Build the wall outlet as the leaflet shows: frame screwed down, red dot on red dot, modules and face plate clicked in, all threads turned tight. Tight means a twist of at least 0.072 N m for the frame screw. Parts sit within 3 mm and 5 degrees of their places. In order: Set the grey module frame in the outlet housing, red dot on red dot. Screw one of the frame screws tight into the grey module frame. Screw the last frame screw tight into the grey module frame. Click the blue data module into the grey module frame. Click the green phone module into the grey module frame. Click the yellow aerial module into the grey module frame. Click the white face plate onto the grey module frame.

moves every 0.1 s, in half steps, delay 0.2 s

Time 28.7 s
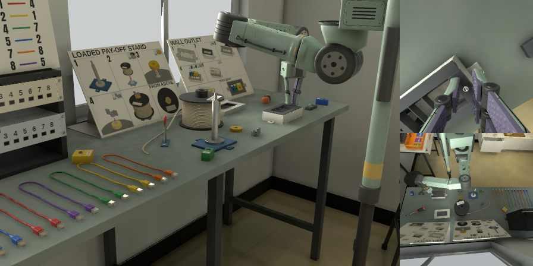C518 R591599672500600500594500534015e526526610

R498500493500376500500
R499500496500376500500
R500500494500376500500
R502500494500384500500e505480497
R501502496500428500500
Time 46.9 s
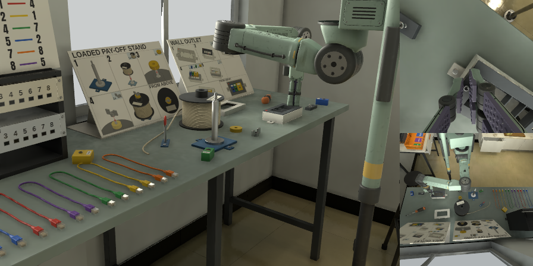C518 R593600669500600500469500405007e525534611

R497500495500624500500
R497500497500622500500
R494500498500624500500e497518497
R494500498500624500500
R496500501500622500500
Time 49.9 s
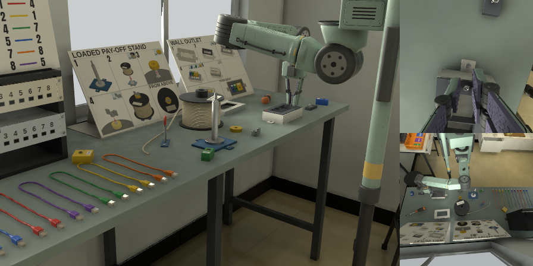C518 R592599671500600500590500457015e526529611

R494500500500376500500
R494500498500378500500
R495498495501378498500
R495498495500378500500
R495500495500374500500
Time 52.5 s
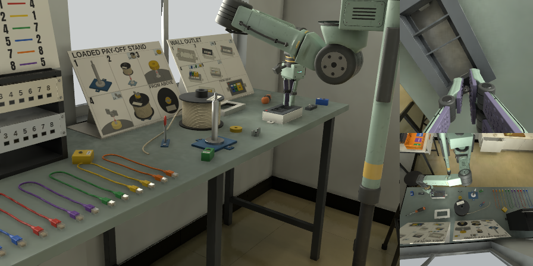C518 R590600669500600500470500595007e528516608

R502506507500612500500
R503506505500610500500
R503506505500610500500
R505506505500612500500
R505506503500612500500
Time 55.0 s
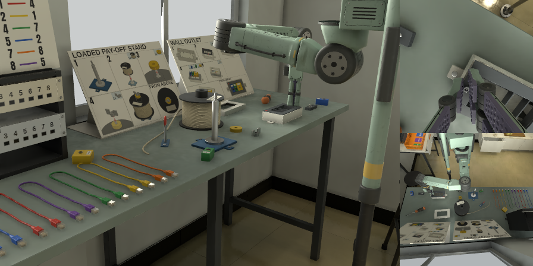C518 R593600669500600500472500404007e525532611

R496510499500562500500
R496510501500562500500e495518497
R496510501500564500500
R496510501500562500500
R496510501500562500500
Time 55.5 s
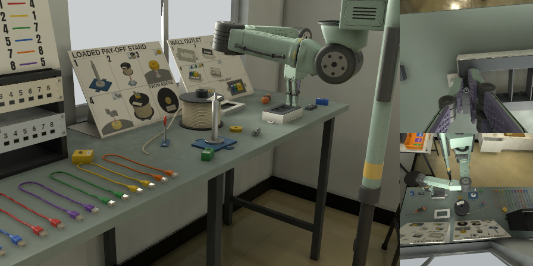C518 R593600668500600500426500432007e524534610

R496510501500560500500
R498510501500558500500
R498510501500540500500
hold
hold
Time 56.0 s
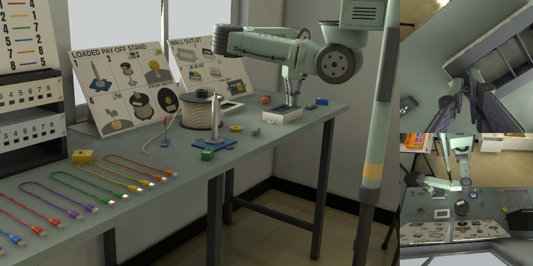C518 R592600668500600500401500483007e523536609

hold
R499510502500522500500
R498510501500544500500
R498510501500554500500
R498510501499556502500
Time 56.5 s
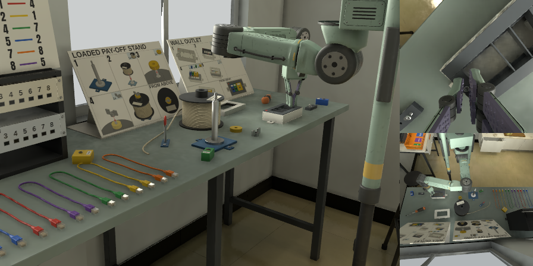C518 R592600668500600500400500491007e523536609

R498510501499556502500
R498510499500556500500
R498510499500556500500
R498510499499552502500
R498510499498536501500
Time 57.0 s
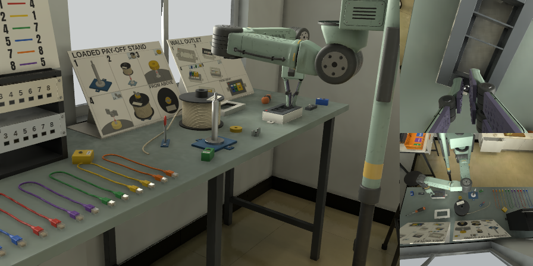C518 R591600669500600500408500539007e523537609

hold
hold
R499510498500500500500
hold
hold
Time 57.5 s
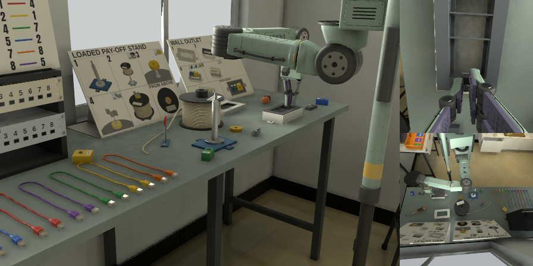C518 R591600669500600500420500560007e523537609

R499510498498500499510
R499510498498500499509
hold
hold
R496506499
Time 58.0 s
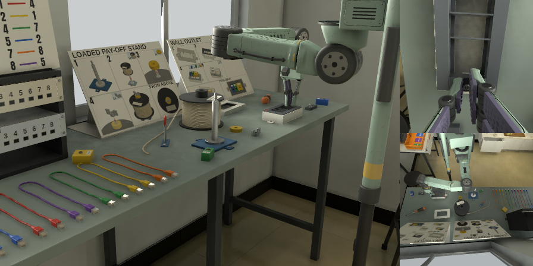C518 R591600669501600501420500560009e523537609

R496490499498496501500
R498472499499488502504
R507462506500464500500
R513466512500436500500
R520478518500418500500
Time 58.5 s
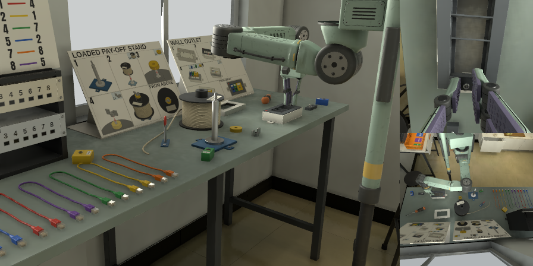C518 R591597669500600500418500558017e523535609

R525488523500408500500
R527496524500406500500e525492529
R530500526500404500500
R530500526500406500500
R530500526501406498500
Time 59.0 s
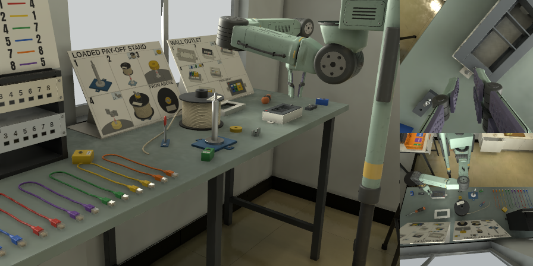C518 R596592673500600500401500489020e528530614

R532500527502406499500
R532502529502404501500
R534500529500404500500
R532500527501404498500
R532500527500404500500
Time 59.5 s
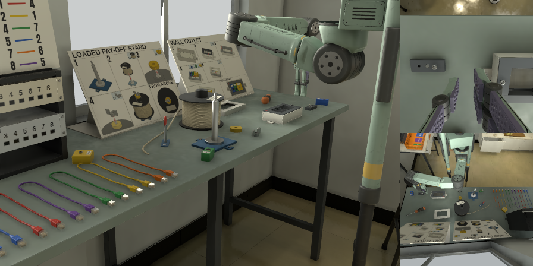C518 R605592681500600500450500413020e538527623

R530500526500406500500
R528504526502410501500
R525510523502414501500
R520520518502432501500
R513528512501454498500
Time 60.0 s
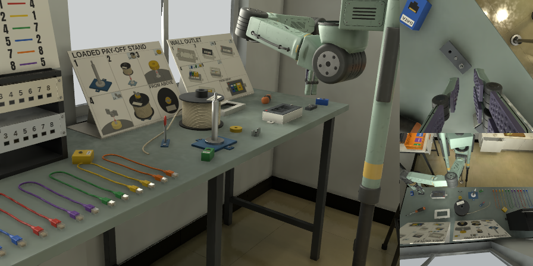C518 R613592688500600500524500403020e545524629

R507532506501478498500
R501532502500492500500
R500522500
hold
hold
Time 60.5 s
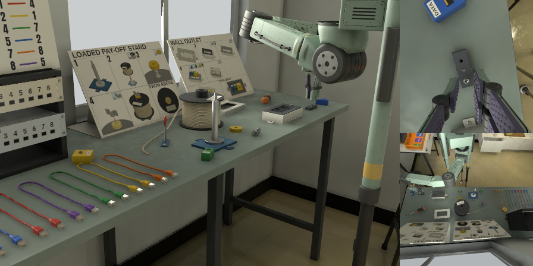C518 R616599691500600500558500418020e548527632

hold
R500510500
R500518500
R500522500
R500520500
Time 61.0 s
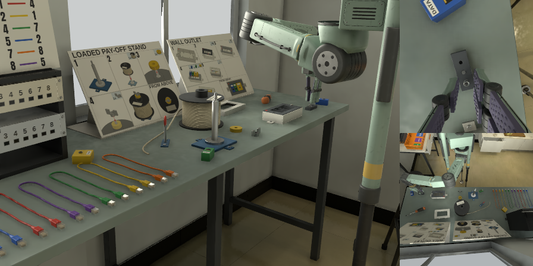C518 R616601690500600500557500418020e548527632

hold
R501504498
hold
R500500500500500500480
hold
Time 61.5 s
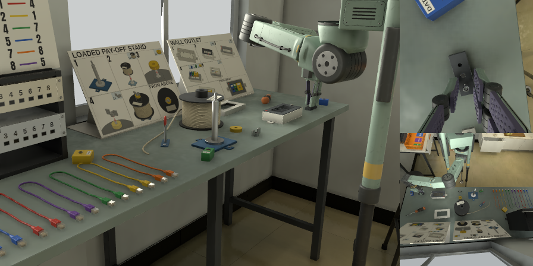C518 R616605690500600500557500418020e548529632

hold
hold
hold
hold
hold
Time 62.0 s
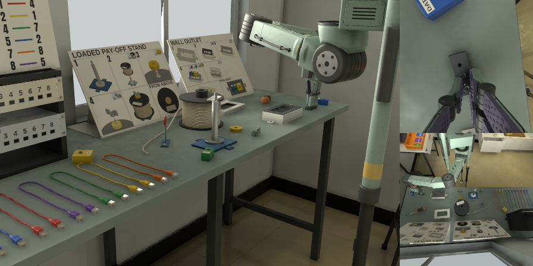C518 R616605690500600500557500418008e548529632

hold
R500496500
R500490500
R500476500
R500458500
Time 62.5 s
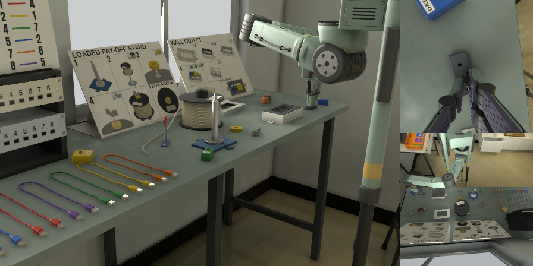C518 R616604690500600500557500418007e548529632

R500450500
R499452502
R500468500
R500486500
hold
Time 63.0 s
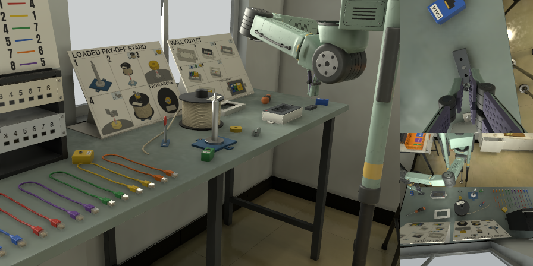C518 R616593691500600500557500418007e548524631

R500500500
hold
R495492497500486500500
R488476489500464500500
R477466476500440500500
R464466464500418500500
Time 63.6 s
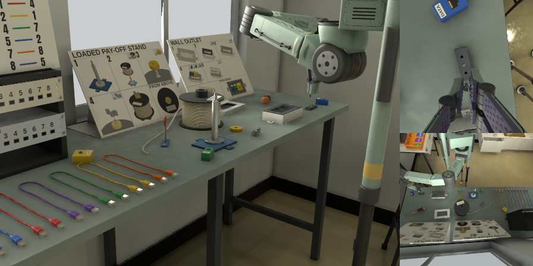C518 R615590689500600500567500426007e547522630

R452472453500404500500
R446478447500400500500e444486446
R442484444498398499500e442494444
R441490441498398499500e441506441
R441492441498400499500e446502438
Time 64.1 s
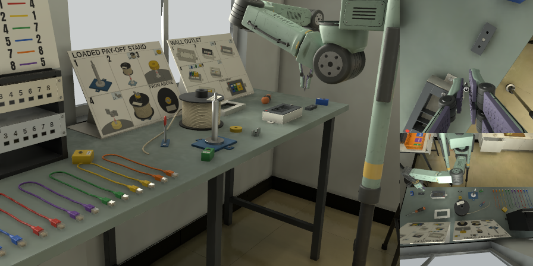C518 R604584679500600501599500490007e539515620

R437494438498398499500e450494431
R437496438498398499500e450504429
R439500439498400501500e455504428
R439506441498400501500e460494423
R439508441498398499500e460506422
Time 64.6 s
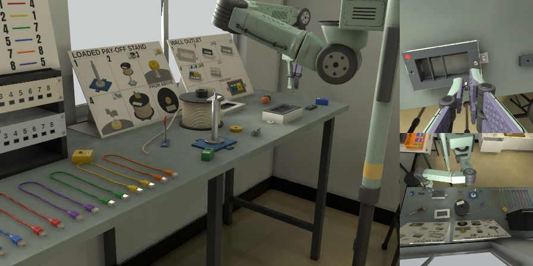C518 R588582663501600501569499572007e524515602

R441512441500400500500e464512423
R446518447500404500500e474500425
R454522453498416501500e482488433
R466528464498436499500
R478532480498460499500
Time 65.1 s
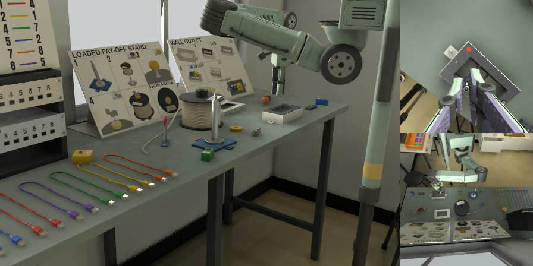C518 R573585648500600501487499599007e514516582

R492536492500482500500
R499530498
R500514500
hold
hold
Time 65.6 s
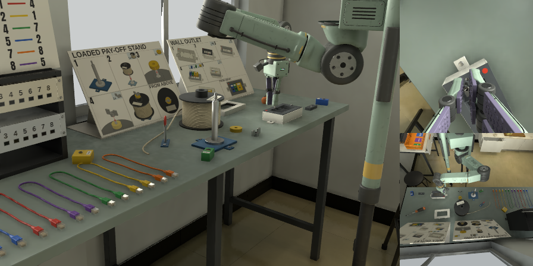C518 R570593644500600500463500593007e513516575

hold
R502504501500488500500
R502508501500478500500
R502512501500480500500
R500512500500488500500
R500512500500494500500
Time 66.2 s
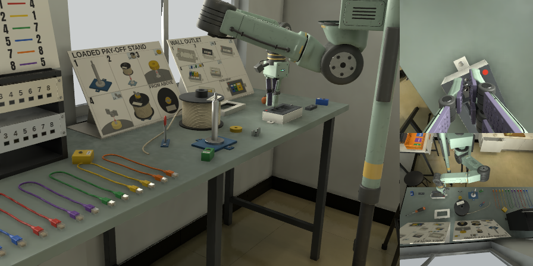C518 R570594644500600500456500590007e513516576

R500510500
R500510500
R500512500
hold
hold
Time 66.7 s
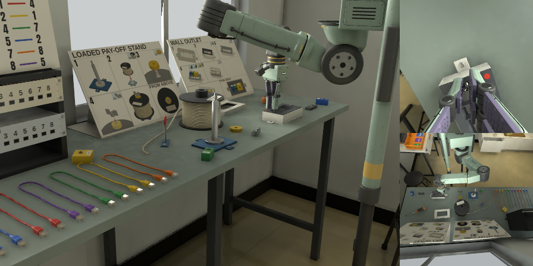C518 R570597644500600500451500587007e513517577

hold
R500506500
R500512500500508500500
R499510502500550500500
R498504506500594500500
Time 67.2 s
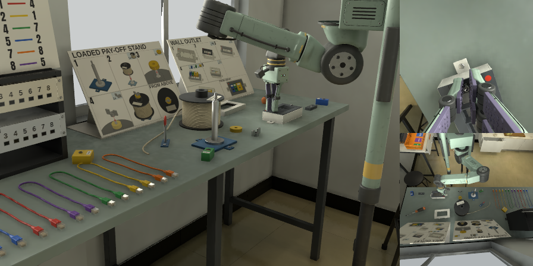C518 R570599644500600500453500588007e512518577

R500504506500620500500
R500504506500624500500e494532507
R502504507500626500500
R503504505500626500500
R505504505500622500500
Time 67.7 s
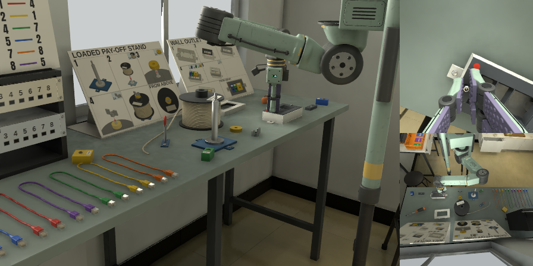C518 R570599645500600500537500593007e511522578

R505504503500626500500
R506504502500624500500
R506504502500624500500
R506504500500624500500e495528503
R507504498501624498500
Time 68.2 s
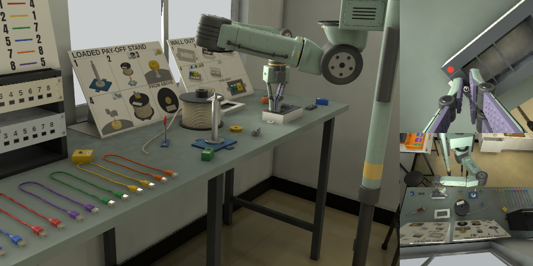C518 R571599646499600500600501508007e511527580

R505504497500624500500
R505504495500626500500
R503504495498622499500
R502504494498624499500
R500504494500624500500
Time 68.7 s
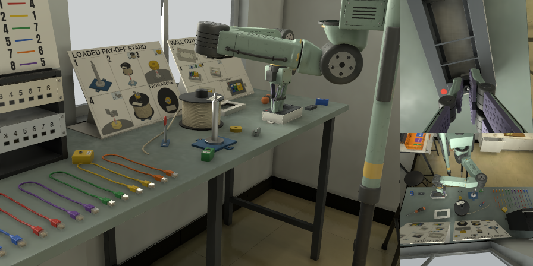C518 R572599646500600501552501414007e510532580

R500504494500626500500e497520495
R498504493500624500500
R495504495498626499500
R495504497498624501500
R495504497499622502500
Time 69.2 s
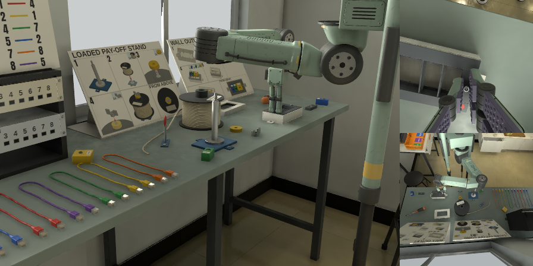C518 R572599644500600501446501416007e509536579

R494504498500622500500
R492504500500624500500e499516496
R494504500500626500500e499518498
R493502502500616500500
R496502501500574500500
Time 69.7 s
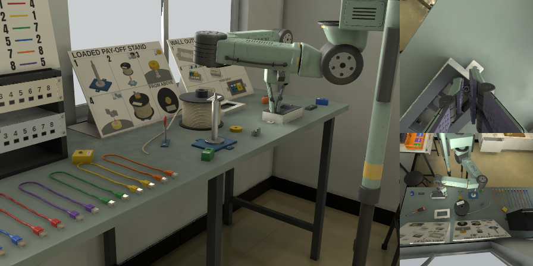C518 R571599643500600500401500512007e509538578

R498502501500528500510
R500502500499504502508
hold
R500502500500500500500
R500500500500492500500
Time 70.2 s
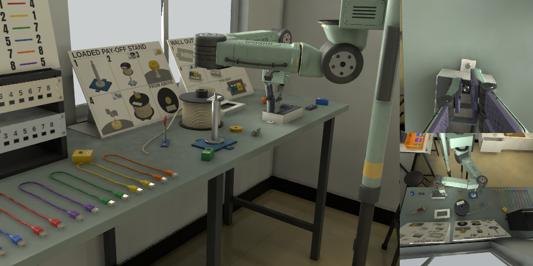C518 R570599644500600500415500553014e509540577

R502500501500450500500
R504498499500406500500
R505496497500384500500
R506498500500376500500e503494505
R506500502500376500500
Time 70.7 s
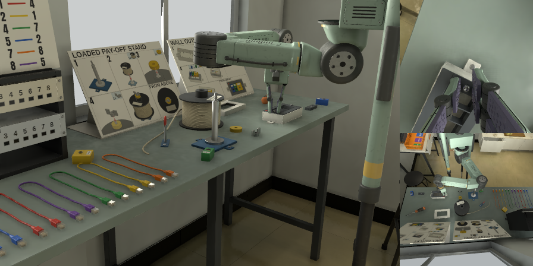C518 R571599644500600500401500511015e509539578

R505500503500376500500
R505498505502378501500
R505500505502378501500
R503500505500376500500e501490504
R500500506501378498500
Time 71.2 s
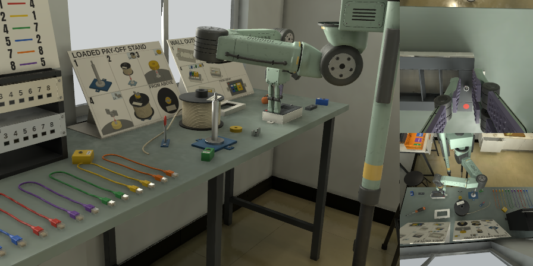C518 R572599644500600500447500415015e509536579

R500500506501376498500
R498500506500374500500
R497500505500376500500e501490502
R495500505500376500500
R495500505500374500500
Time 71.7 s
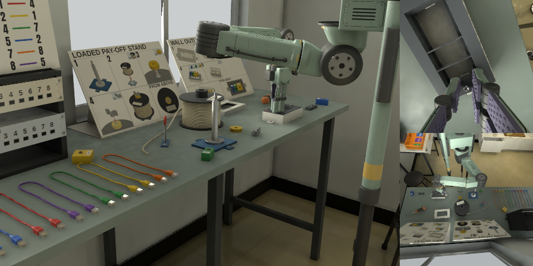C518 R572599646500600500561500421015e510531580

R495500503500376500500
R494500500500376500500
R492500498500378500500
R494500498502378501500
R495500497500376500500
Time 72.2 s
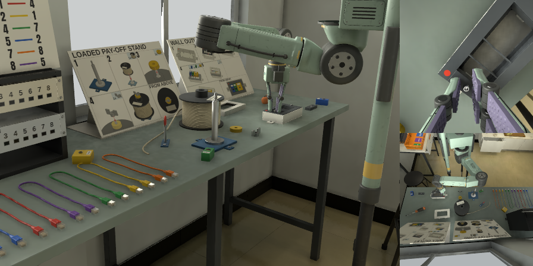C518 R571599646500600500600500510015e511528580

R495500497500378500500e502484492
R495500495500378500500
R497500495500376500500
R500500494500376500500
R502500492500376500500
